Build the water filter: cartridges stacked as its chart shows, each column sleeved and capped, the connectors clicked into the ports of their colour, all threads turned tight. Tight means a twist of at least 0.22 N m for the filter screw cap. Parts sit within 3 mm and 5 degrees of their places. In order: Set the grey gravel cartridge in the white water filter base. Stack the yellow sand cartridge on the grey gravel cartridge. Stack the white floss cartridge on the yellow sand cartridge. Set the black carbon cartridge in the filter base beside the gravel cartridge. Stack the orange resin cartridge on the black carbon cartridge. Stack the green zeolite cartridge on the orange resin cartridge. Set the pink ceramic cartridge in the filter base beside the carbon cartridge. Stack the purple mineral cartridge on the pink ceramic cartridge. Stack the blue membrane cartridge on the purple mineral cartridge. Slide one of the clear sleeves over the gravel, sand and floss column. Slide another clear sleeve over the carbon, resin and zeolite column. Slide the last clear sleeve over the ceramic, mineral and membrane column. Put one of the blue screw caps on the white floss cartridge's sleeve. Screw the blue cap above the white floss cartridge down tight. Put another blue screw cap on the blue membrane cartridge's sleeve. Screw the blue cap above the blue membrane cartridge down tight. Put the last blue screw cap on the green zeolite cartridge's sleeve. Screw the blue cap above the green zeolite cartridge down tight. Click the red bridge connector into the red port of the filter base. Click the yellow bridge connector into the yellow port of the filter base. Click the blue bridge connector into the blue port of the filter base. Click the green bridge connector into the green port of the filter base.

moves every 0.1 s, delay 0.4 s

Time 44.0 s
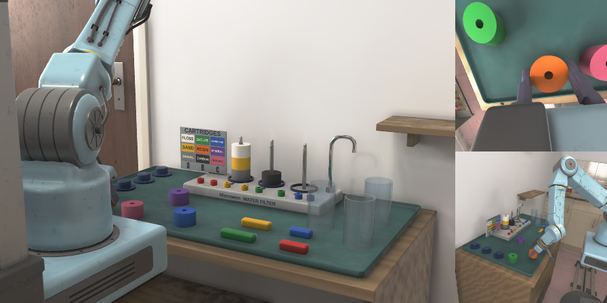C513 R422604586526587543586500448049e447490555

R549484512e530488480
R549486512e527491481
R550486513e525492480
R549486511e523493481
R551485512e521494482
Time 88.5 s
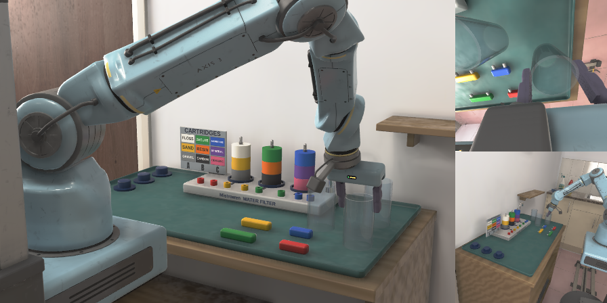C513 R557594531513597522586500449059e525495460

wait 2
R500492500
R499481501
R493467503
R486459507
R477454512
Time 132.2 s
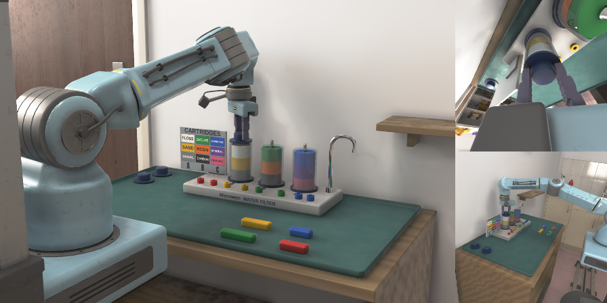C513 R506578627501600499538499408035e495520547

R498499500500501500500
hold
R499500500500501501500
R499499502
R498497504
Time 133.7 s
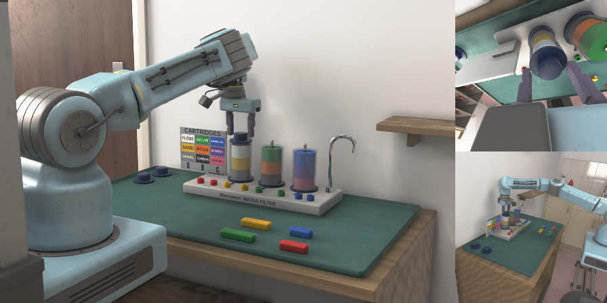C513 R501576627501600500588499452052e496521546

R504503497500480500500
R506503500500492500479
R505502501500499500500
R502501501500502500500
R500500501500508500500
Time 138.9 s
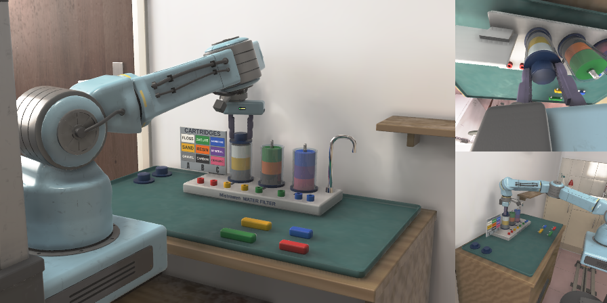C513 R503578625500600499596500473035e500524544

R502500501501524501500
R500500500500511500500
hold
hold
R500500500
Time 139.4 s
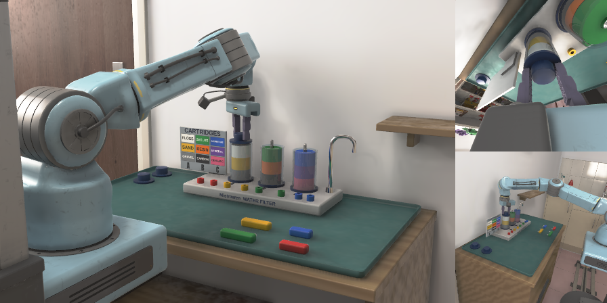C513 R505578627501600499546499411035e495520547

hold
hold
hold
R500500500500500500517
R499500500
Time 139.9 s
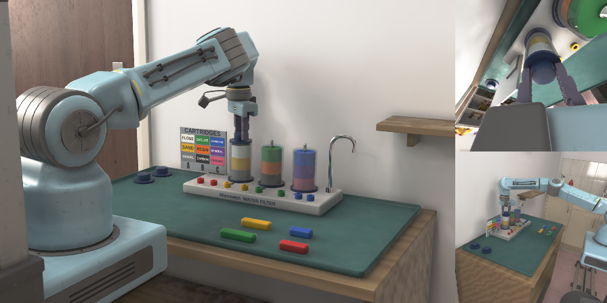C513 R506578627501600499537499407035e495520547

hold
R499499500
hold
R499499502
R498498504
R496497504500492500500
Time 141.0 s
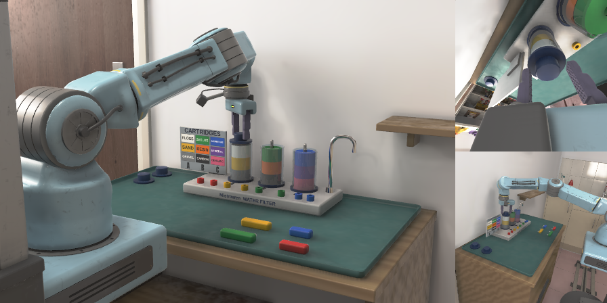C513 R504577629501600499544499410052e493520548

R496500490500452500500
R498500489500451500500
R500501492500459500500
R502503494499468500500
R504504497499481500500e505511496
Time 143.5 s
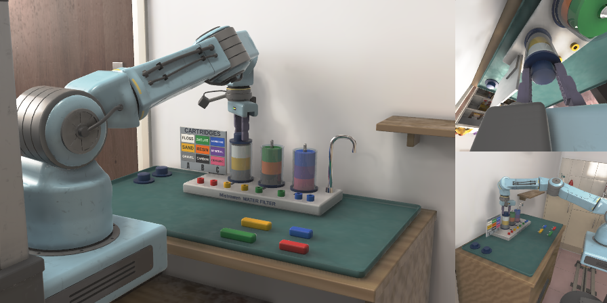C513 R506578627501600499537499407035e495520547

hold
R499500500500500500517
R498499500
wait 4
R499500501
R498498504
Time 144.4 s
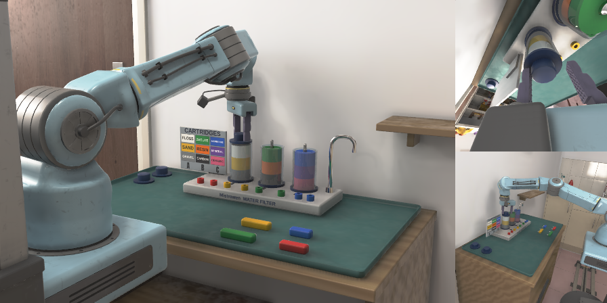C513 R505578627501600499537499407052e495519547

R497497505500494500500
R495497503500484500500
R494498499500472500500
R493499496500460500500
R493500493500453500500
R493500492500452500500
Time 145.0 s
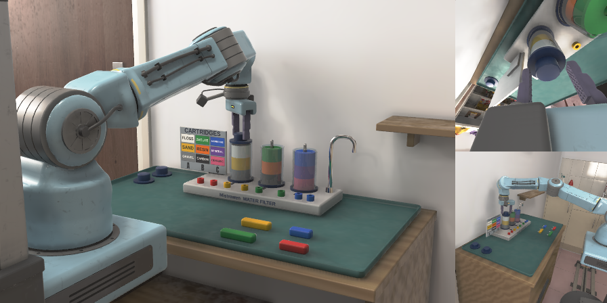C513 R504577629501600499543499410052e493520548

R495500491500452500500
R497501490500451500500
R500501490500456500500
R502502493500466500500
R503503496500478500500
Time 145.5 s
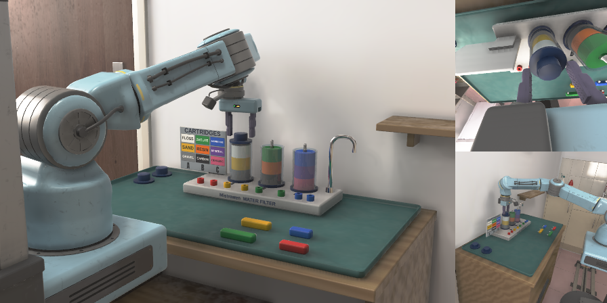C513 R500576626500600500594500467052e498521545

R505504499500491500500
R505502501500499500479
R503501501
R500500502500507500500
R500500502500516500500e497499504
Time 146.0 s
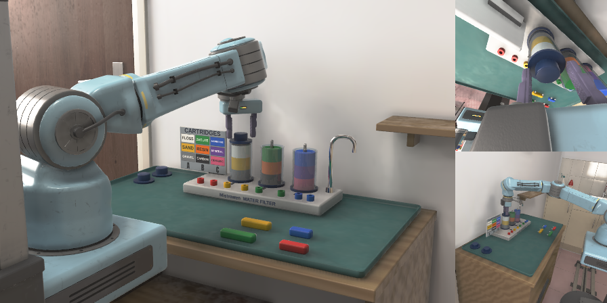C513 R501578622500600500596500529052e504524541

R499500504500527500500
R499500506500539500500
R500500507500548500494
R501500507500549500500
R503500506500550500500
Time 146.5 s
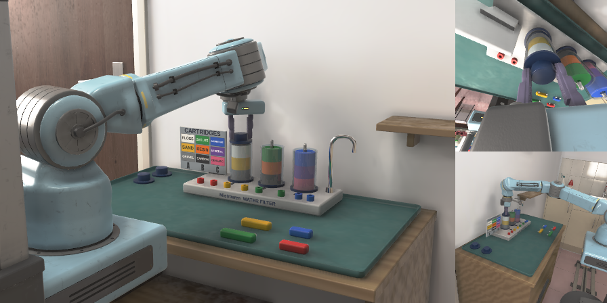C513 R502578623500600500599500513035e503524542

R504500505500550500500
R504500504501544500500
R503500502501536500500
R501500501500524501500
R499500501500511501500
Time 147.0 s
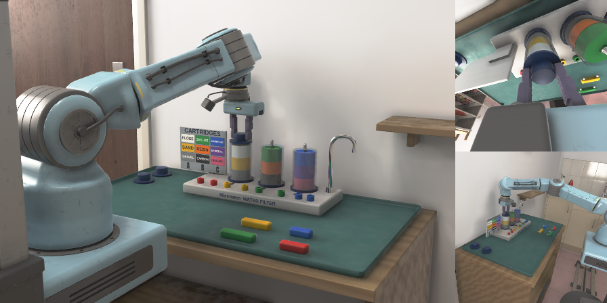C513 R504578627501600499574499433035e497520545

hold
R498500500
hold
R500500500500500500500
hold
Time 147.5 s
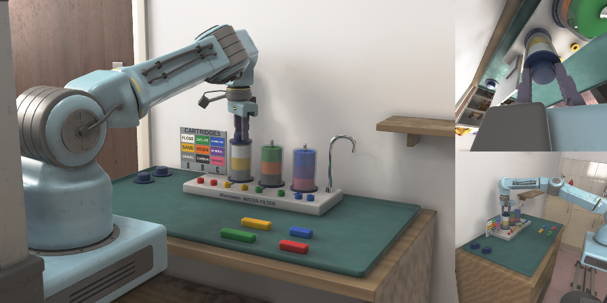C513 R506578627501600499537499407035e494519547

hold
hold
R499500500500500500517
R498500500
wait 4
R499499501e501504500
R498498503e499506503
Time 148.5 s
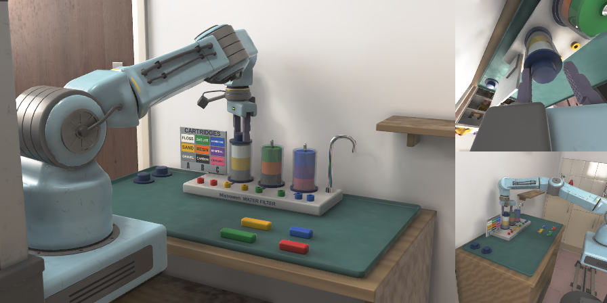C513 R505578627501600499537499407052e494519547

R498497504500496500500e498506502
R495497504500486500500e497503502
R494498501500474500500e501502500
R493499497500462500500
R493500493500454500500
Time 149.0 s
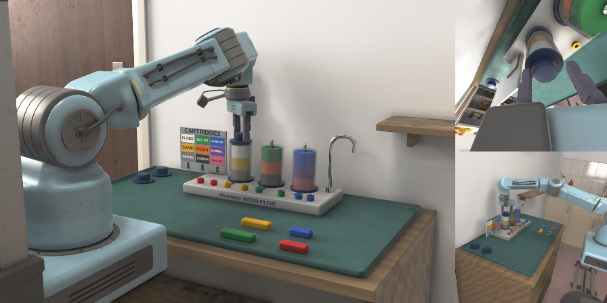C513 R505577628501600499537499407052e494520548

R493500491500452500500
R495500491500451500500
R497500490500452500500
R499501490500454500500
R501502492500464500500
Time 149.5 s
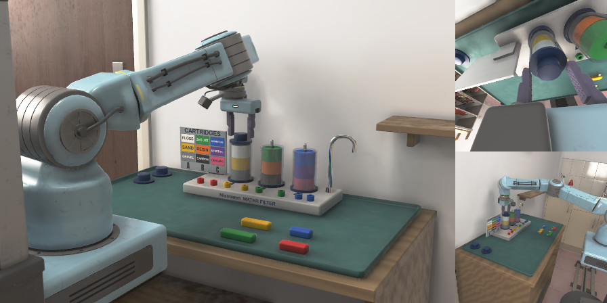C513 R501577627500600500585499447052e496522546

R503503496500475500500
R505503499500488500500
R505503501500498500479
R503502501
R501500501500505500500e499502503
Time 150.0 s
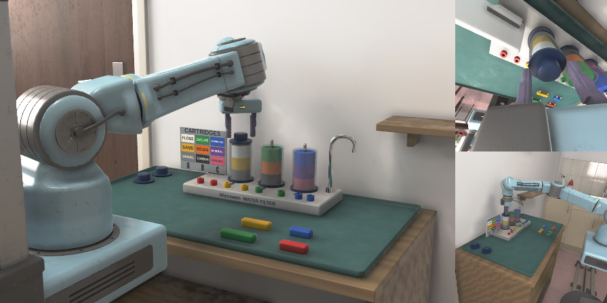C513 R500577622500600500597500523052e503525541

R500499502500514500500e497499504
R499500504500525500500
R499500505500537500500
R500500507500546500494
R501500507500550500500
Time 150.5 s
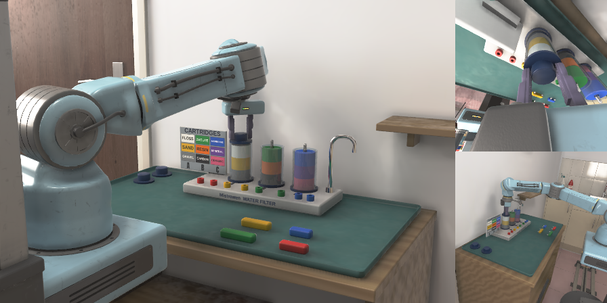C513 R502578623500600500597500524035e504526541

R502500506500550500500
R503500505500550500500
R504500504500547500500
R503500503500537500500
R502500502500526500500
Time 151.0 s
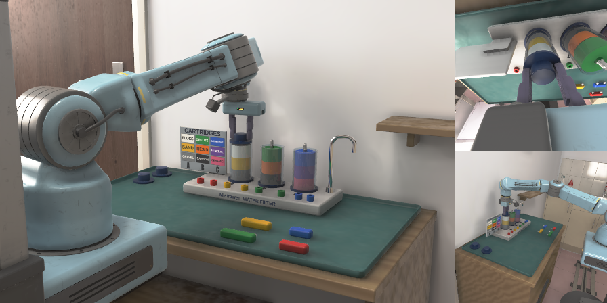C513 R503578626500600500587499451035e499523544

R500500501501514500500
hold
hold
R500500500500500500500
hold
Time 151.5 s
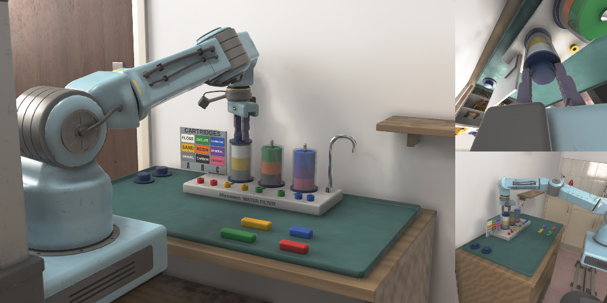C513 R506578627501600499538499408035e495520547

hold
hold
R500500500500500500518
R499500500
R498500500500500501500
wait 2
R499498501
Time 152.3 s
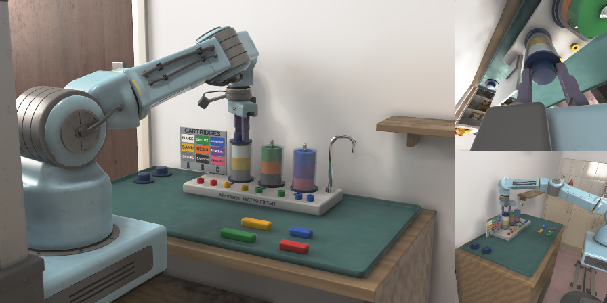C513 R506578628501600500537499407042e495520547

R498497504
R496497505500493500500
R495498503500483500500
R494498499500471500500
R493499495500459500500
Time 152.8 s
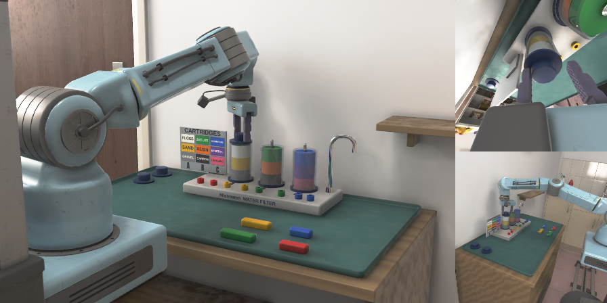C513 R505578628500600500537499407053e495520547

R492500493500453500500
R494500491500451499500
R496501490500450499500
R497501490500451500500
R499501491500457500500
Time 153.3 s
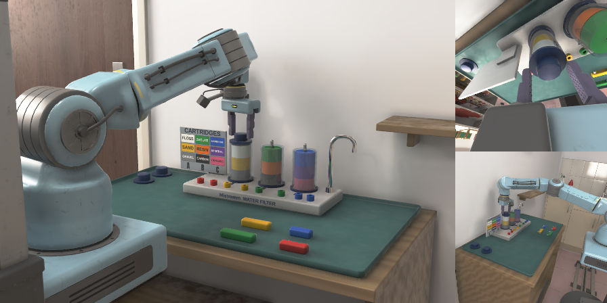C513 R502577628500600500577500436053e495521547

R502502493500467500500
R504503496500480500500
R506503500500491500478
R505502501500499500500
R502502501500502500500
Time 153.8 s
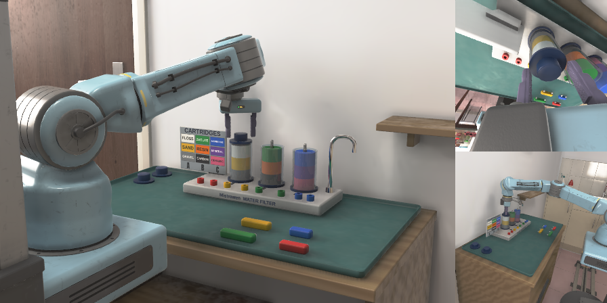C513 R500577623500600500599500516053e502523542

R500501501500508500500e499502502
R499500503500516500500
R499500504500529500500
R500500506500541501494
R500500507500547501500
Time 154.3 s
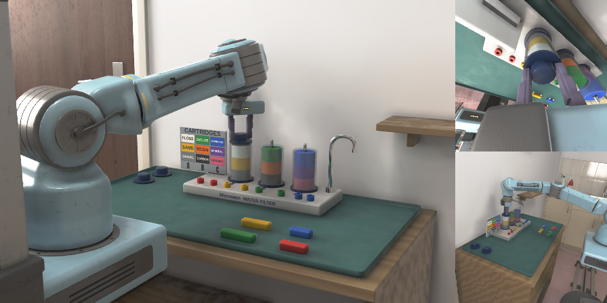C513 R502578623500600500596500527035e504525541

R502500507500550501500
R503500506500549501500
R504500505500549501500
R504500504501544501500
R503500502501534500500
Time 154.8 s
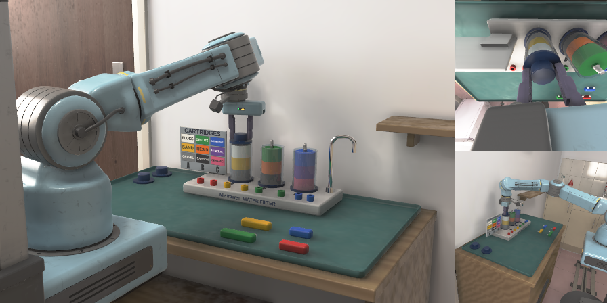C513 R503578625501600500592499462035e500522544

R501500501501521500500
hold
hold
R500500500500500500500
hold
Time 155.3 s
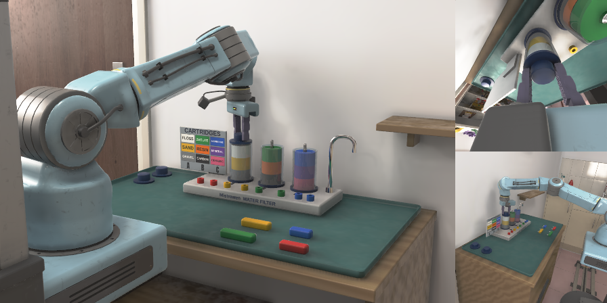C513 R505578627501600499541499409035e495519547

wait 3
R499500500500500500518
hold
R498500500500500501500
hold
hold
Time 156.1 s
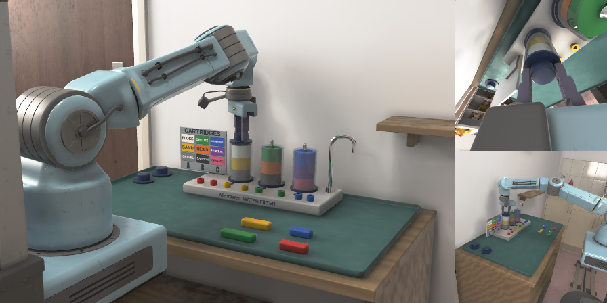C513 R506578627501600499537499407035e495519547

hold
R500499501
R499498504
R497497505500495500500e497507503
R495497503500485500500e501508501
R495498499500473500500
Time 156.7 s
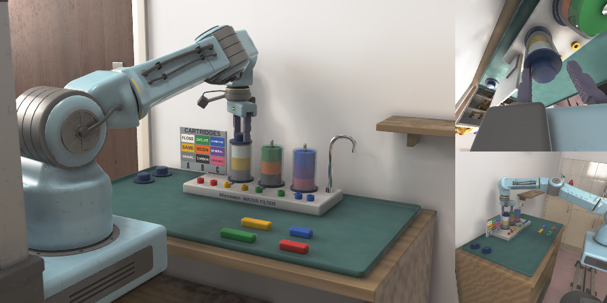C513 R505578627500600499537499407053e495519547

R493499496500461500500
R492500494500454500500
R493500492500451500500
R495500490500451500500
R497500489500451500500
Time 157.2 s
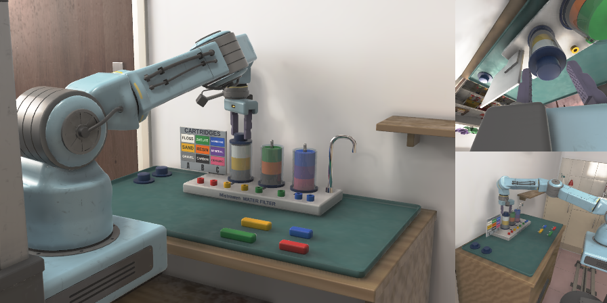C513 R503577629500600499556499417053e494522548

R499501491500457500500
R501503493500464500500
R503503496500476500500
R506503499500490500500
R506503501500498500478
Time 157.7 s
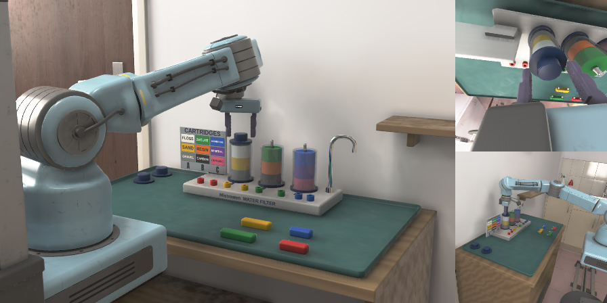C513 R500577624500600499600500492053e501524543

R503502501500501500500
R501500501500506500500
R500499502500515500500e498500502
R499499504500526500500
R499499506500538500500
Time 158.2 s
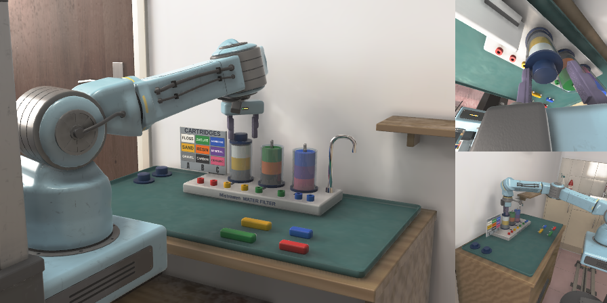C513 R502578622500600499596500529052e504527541

R500499507500546500494
R502499507500550500500
R503499506500549500500
R504499505500550500500
R504499504500545500500
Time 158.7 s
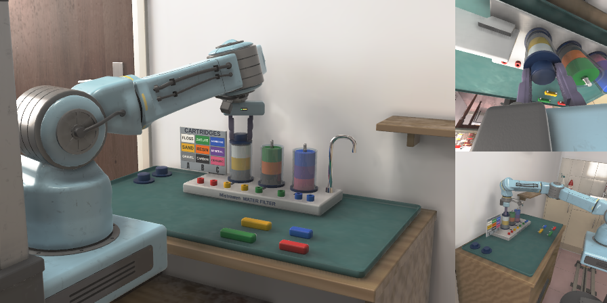C513 R502578624500600499600500492035e502525543

R503499502501537500500
R502499501501523500500
R500499500500510500500
R499499500500503500500
hold
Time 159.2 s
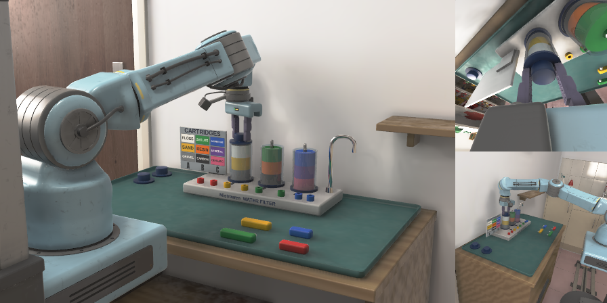C513 R505578627500600499556499417035e496521546

hold
R498499500500500500517
hold
hold
hold
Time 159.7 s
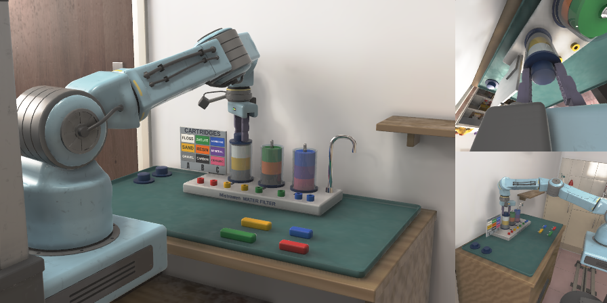C513 R506578627501600500537499407035e495520547

R500499501
R499498503
R497497504500495500500
R495497503500485500500
R493498500500473500500
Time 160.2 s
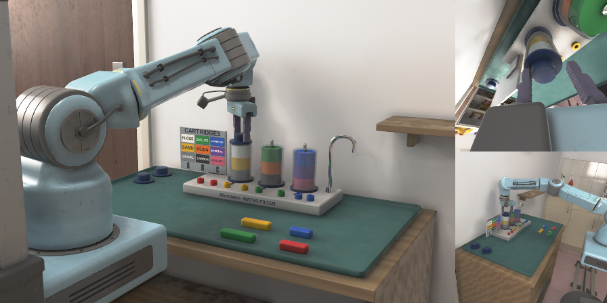C513 R505578628501600500536499407052e495520547

R492500497500460500500
R493500494500454500500
R494500491500451500500e515507491
R495500490500452500500e515508491
R497500490500451500500e514508491
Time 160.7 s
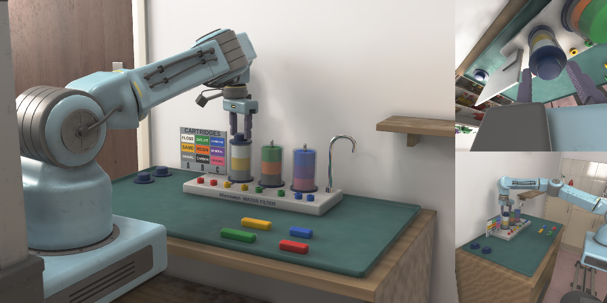C513 R503577628500600500562500421052e494521548

R499501491500455500500e512509492
R502502492500464500500e510508494
R503503495500477500500e507508496
R505504499500489499500
R505503501500498500479
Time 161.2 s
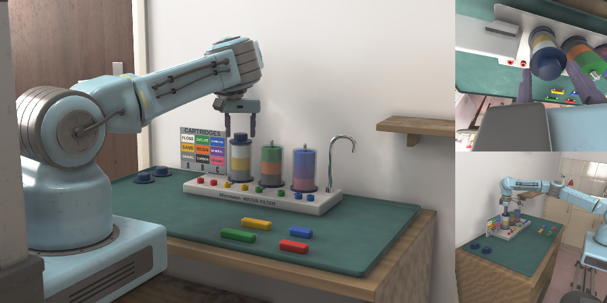C513 R500577624500600500600500500052e501524543

R503502501500502500500
R501500501500506500500
R500500503500514500500
R499500504500526500500
R500500506500538500500
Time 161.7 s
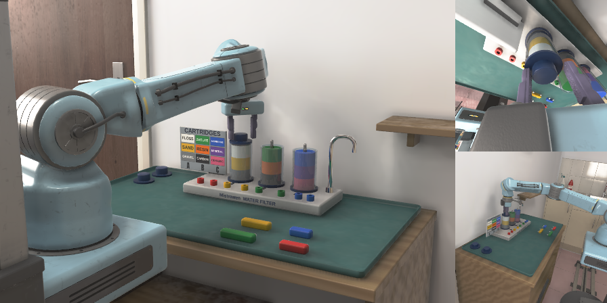C513 R502578622500600500596500529043e504528541

R500500507500547500494
R502500507500550500500
R503500506501548500500
R504500505501549500500
R504500504500544501500
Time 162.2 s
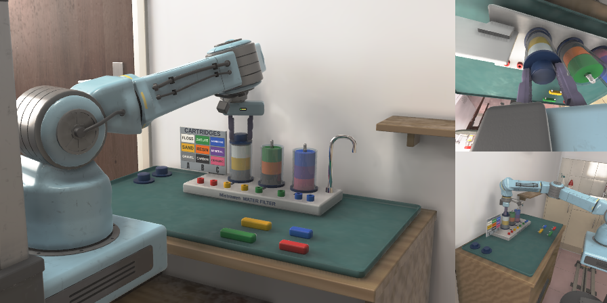C513 R502578624500600499598499482035e502525543

R503500503500535501500
R502500502501524500500
R500499501501511500500
R499499500
hold
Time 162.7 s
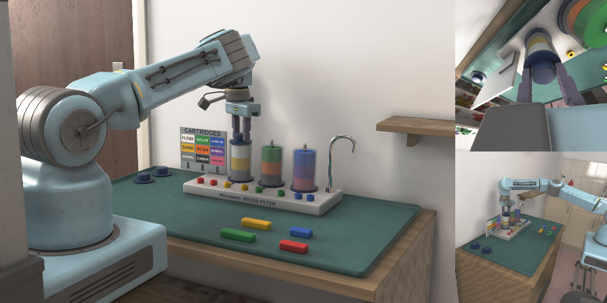C513 R505578627501600499551499414035e496521546

hold
R500500500500500500500
hold
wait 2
R499500500500500500517
hold
